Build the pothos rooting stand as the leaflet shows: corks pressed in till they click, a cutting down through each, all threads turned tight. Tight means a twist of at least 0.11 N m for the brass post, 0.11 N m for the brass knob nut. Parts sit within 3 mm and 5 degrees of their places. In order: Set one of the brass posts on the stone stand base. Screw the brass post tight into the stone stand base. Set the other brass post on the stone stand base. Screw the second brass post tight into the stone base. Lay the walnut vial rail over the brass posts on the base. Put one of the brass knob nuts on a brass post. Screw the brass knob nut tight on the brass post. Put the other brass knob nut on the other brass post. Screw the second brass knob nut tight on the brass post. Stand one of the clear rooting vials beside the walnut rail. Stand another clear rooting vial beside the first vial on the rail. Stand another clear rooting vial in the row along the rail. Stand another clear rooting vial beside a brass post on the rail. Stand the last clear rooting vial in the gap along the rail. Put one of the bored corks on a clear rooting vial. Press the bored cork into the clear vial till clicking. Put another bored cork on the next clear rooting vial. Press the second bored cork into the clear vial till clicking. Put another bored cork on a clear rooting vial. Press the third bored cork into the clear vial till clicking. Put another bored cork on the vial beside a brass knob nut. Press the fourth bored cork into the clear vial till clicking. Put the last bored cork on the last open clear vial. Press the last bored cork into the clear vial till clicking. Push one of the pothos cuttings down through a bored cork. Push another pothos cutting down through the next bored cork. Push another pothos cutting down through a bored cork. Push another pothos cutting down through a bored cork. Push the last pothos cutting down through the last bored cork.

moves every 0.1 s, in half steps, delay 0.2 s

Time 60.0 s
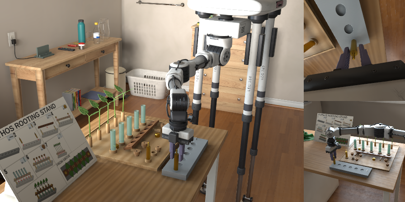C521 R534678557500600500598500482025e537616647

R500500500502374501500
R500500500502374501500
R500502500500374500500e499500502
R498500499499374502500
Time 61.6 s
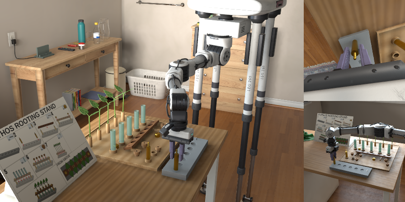C521 R534678557500600500410500544016e537615647

R501500498500506500500
R501500498500534500500
R501500498500568500500
R501500498500600500500e501496503
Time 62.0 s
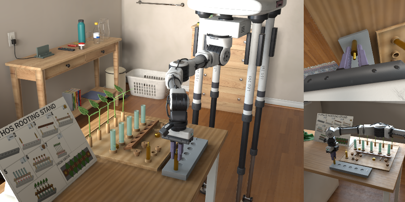C521 R534678557500600500414500551016e537615647

R501500498501618498500
R501500498499626497500
R503500499498626499500e497502501
R503500499498628499500
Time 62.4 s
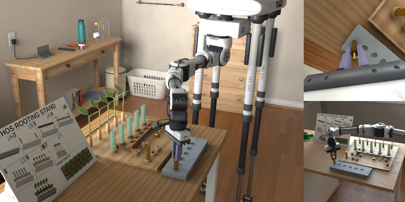C521 R533678557499600501473499596016e537615647

R501500498499628497500e501496498
R502500496498628499500
R502500496498626499500
R502500496496626498500
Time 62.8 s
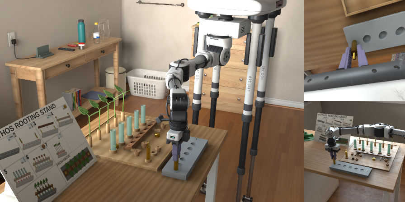C521 R534678557499600501558500582016e537615647

R502500496496628498500e495500504
R502500496498628499500
R502500496498628499500
R502500496498628499500e498498504
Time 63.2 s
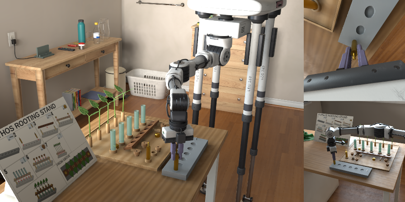C521 R534678557500600501600500507016e537615647

R500500496498628499500
R499500497498626499500
R499500497497626501500
R499500497497628501500e495500504
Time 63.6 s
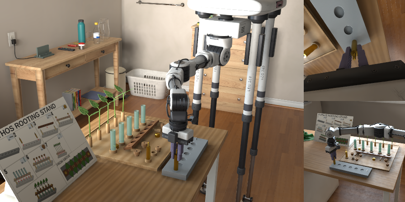C521 R534678557500600501568501427016e537616647

R499500497497628501500
R499500497498628499500e498494499
R499500497498626499500
R499500497497626501500
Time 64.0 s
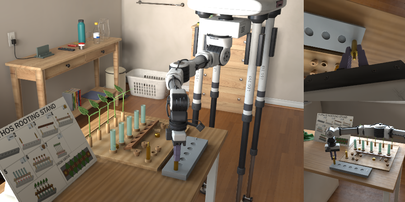C521 R534678557500600501475501403016e537616647

R499500497498624499500
R499500497498612499500e498498499
R501500498500592500500
R500500500498556499500
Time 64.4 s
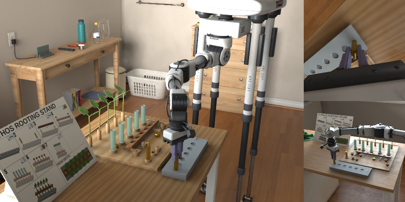C521 R534678557500600501412500452016e537616647

hold
R500500500500504500500
hold
hold
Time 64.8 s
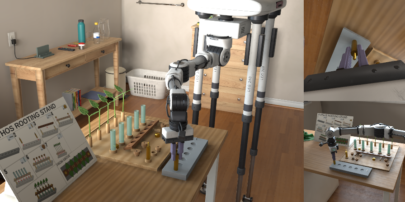C521 R534678557500600501406500467016e537616647

R500500500500500500510
R500500500500500500509
hold
hold
hold
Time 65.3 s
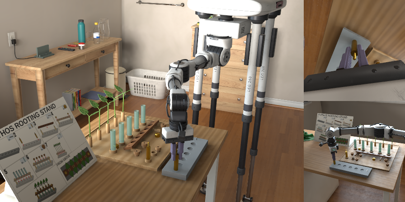C521 R534678557500600501405500467024e537616647

hold
R500500500500494500500
R500500500500468500500
R500500500499436502500
R500500500499408502500
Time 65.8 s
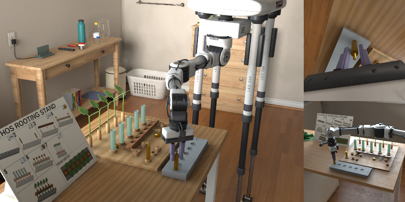C521 R534678557500600500409500460025e537616647

R500500500500392500500e500496500
R500500500500384500500
R500500500500382500500
R500502500500382500500e501498498
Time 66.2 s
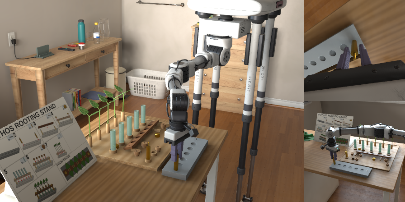C521 R534678557500600500457500410025e537616647

R498500499500382500500
R500500500499382502500
R500500500501382503500
R500500500501382503500e502496496
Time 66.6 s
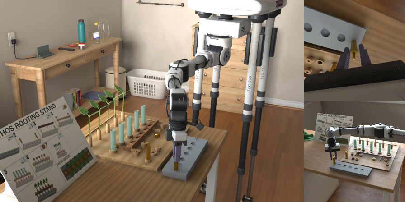C521 R534678557500600500538500407025e537616647

R501500498500382500500
R500500500500382500500
R500500500500382500500e501498498
R500500500499382502500
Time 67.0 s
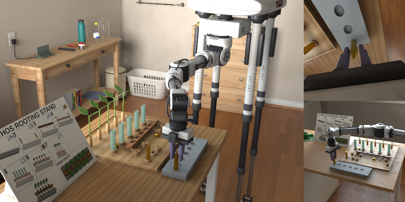C521 R534678556500600500594500465025e537616647

R500500500499384502500
R500500500501384503500e502494496
R500500500502382501500
R500498500500382500500
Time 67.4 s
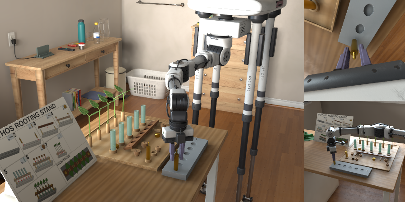C521 R534678556500600500589500545025e537616647

R499500502500382500500
R500500500499382502500e498498499
R500500500499384502500
R500500500499396502500
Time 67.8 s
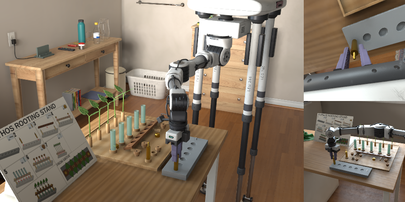C521 R534678557500600500527500596025e537616647

R500500500500414500475
R500500500500448500500
hold
hold
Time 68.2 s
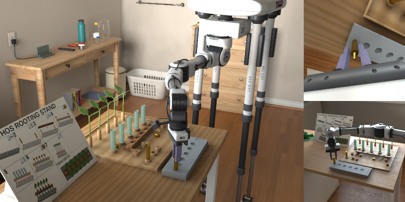C521 R534678556500600500468500595025e537616647

hold
hold
R501500498500506500500e502490496
R501500498500532500500
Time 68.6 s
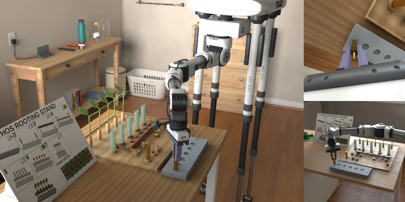C521 R534678557500600500467500595016e537616647

R501500498500562500500
R501500498500590500500
R501500498498606499500
R501500498498614499500e499498497
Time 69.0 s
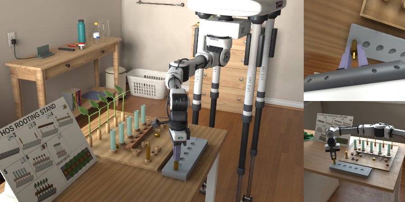C521 R534678557500600501504499600016e537615647

R501500498498616499500
R501500498498614499500
R501500498498614499500
R501500498498614499500e498500504
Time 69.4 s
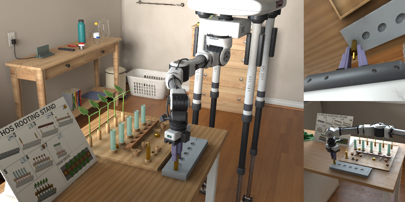C521 R534678557499600501575500567016e537616647

R501500498498616499500
R501500498498616499500e498498504
R501500498498614499500
R501500498498614499500
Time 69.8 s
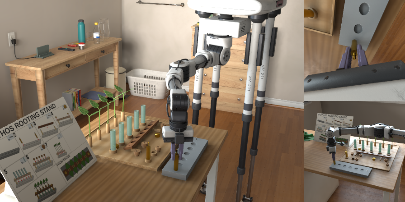C521 R534678557499600501600501492016e537616647

R501500498498614499500e497496501
R501500498498614499500
R501500498498612499500
R501500498498602499500
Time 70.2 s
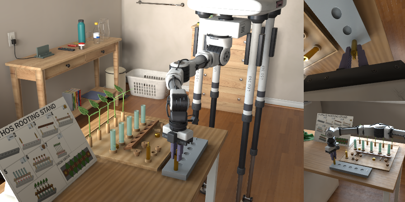C521 R534678557500600501564501423016e537616647

R501500498498586499500
R501500498498552499500
R501500498498522499500
hold
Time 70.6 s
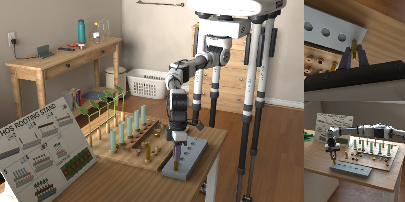C521 R534678557500600501512501401018e537617647

hold
R501500498500500500510
R501500498500500500508
hold
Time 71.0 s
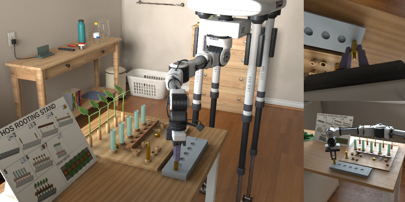C521 R534678557500600501510501400017e537617647

hold
hold
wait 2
R500484500e498486504
R500464500500500500513e497474505
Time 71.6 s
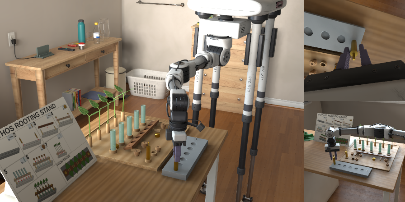C521 R534678556500600501510501400025e537617647

R497440501500498500500
R495430504500492500500
R483442514500466500500
R471460525499436502500
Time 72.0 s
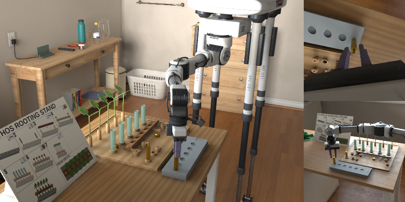C521 R534670557500600500511500401025e537611647

R461482531500410500500e465490531
R457492534500398500500e463492535
R455498537502392501500e464496537
R455500537501390503500e464498537
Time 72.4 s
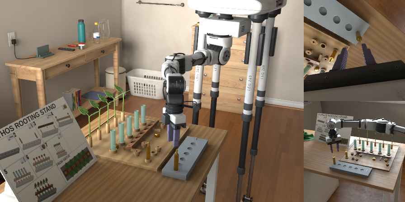C521 R527663562500600500555500417038e530608653

R455502537502390501500e468500537
R456502535502392501500e471500532
R456502535500392500500e471500532
R456502535500392500500
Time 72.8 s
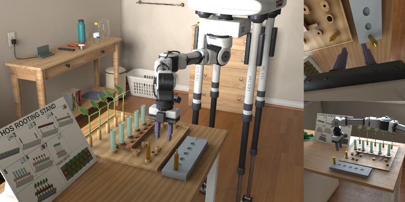C521 R518663569500600500598500478038e523608661

R455506537500392500500
R460512533502400501500
R470522527502428501500e484506521
R483526516500458500500
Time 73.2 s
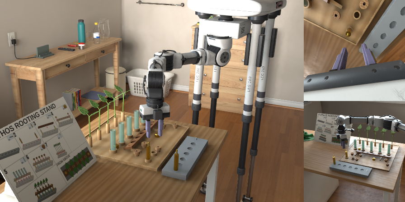C521 R508664577500600500582500558038e518610668

R490518506499482502500
R497508501
hold
hold
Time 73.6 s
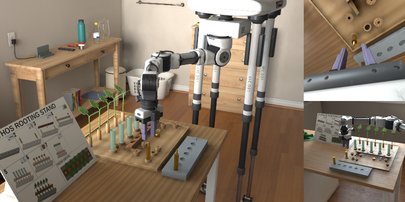C521 R506667579500600500569500573038e516611670

R499514502
R498530504
R498552504
R499564502
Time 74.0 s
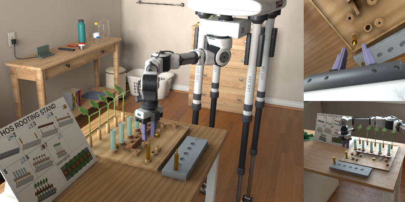C521 R506669579500600500569500572038e516612670

R500560500
R500542500
R500520500
hold
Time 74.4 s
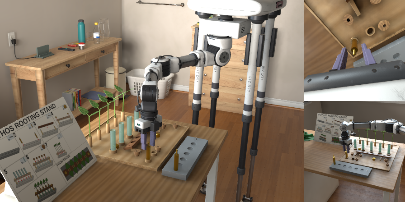C521 R506680580500600500569500572038e516618670

R500500500
R500500500500500500462
hold
hold
hold
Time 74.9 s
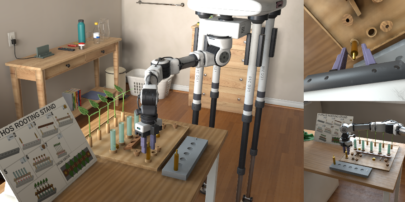C521 R506682580500600500569500572038e516619670

hold
hold
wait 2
R500484500
R504470502500498500500e496476503
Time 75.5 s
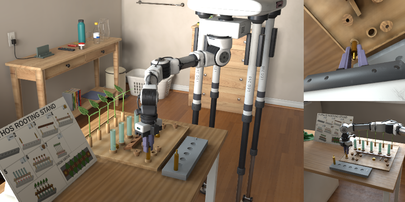C521 R506682580500600500569500572016e516619670

R516460513500488500500e488472518
R535462528500474500500
R551468541500444500500
R560474548501416498500
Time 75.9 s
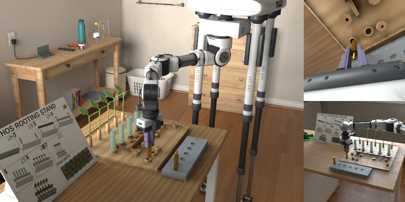C521 R509676582499600500563500578016e514615673

R565480551503398499500e477488547
R567484552502394501500e481486540
R567486552502392501500e483492541
R567486552501392498500e485494537
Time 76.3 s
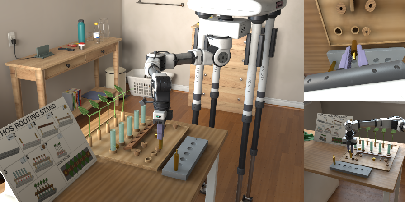C521 R522671592499600500503500600016e509613683

R566490554501394498500e487496532
R566490554501394498500e489494528
R566490554502394501500
R569490553502394501500
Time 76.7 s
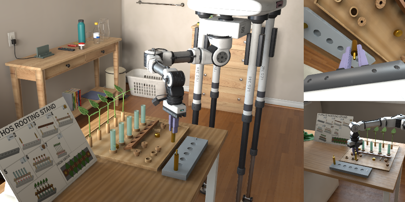C521 R535669603500600500434500575016e506611690

R569494553500394500500e492500519
R567496552501394498500e493498517
R566498554501402498500e495498513
R565502553501416498500
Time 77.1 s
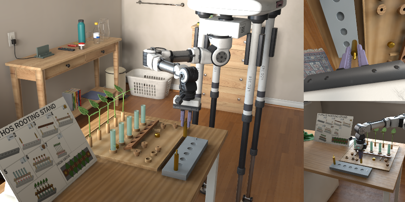C521 R549667614500600500400500510016e505611694

R551510541500444500500
R531514526500472500500
R515510510
R505504503
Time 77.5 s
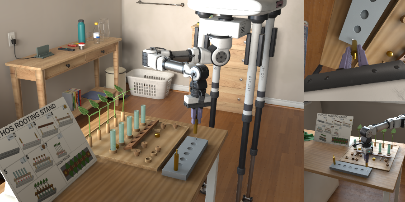C521 R559669623500600500405500468016e505613696

hold
hold
R500510500
R498520499502500501500
R498526499
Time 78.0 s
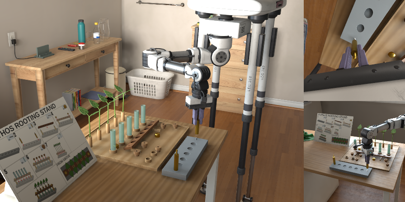C521 R560670623500600500406500467016e505613696

R501526498
R502524501
R500520500
R500512500
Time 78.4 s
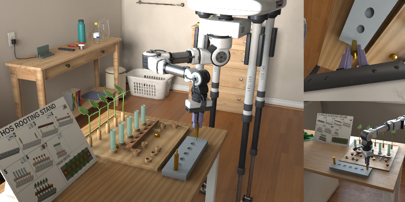C521 R560675623500600501406500467016e505616695

R499506502
hold
hold
R499506502500532500500e499496502
